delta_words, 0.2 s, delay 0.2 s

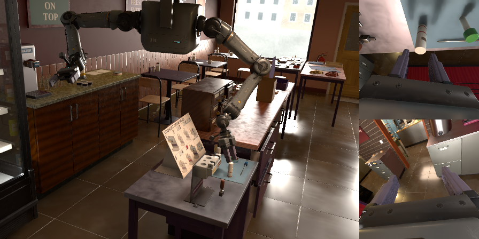R -541 357 1529, -6 24 -97, -97 22 12, 94. L 329 750 1614, 30 91 -28, 67 0 74, 43. Base. Camera 860, 2 32 95, 100 -6 0

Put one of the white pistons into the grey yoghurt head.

L down 33 tipaway 0 B500500500
